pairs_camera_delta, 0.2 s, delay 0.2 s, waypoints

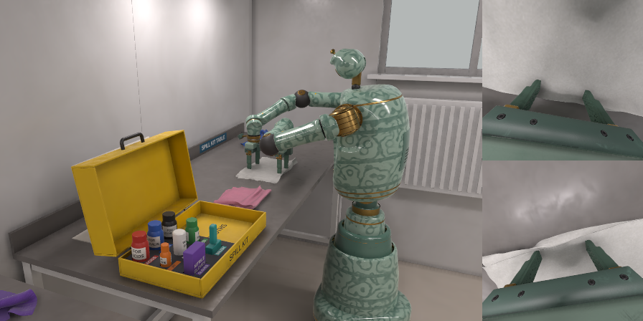R 63 18 2134, 0 96 29, 46 -26 85, 85. L 206 39 2065, 1 96 28, 44 -26 86, 82. Base. Camera 667, -1 -96 -30

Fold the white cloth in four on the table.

R: position x=+0 y=+0 z=+0 rotation rx=+0.0 ry=+0.1 rz=+0.0 | L: position x=+0 y=+0 z=+0 rotation rx=+0.1 ry=+0.0 rz=+0.1 grip=+3 | base forward=+0 left=+0 turn_left=+0.0
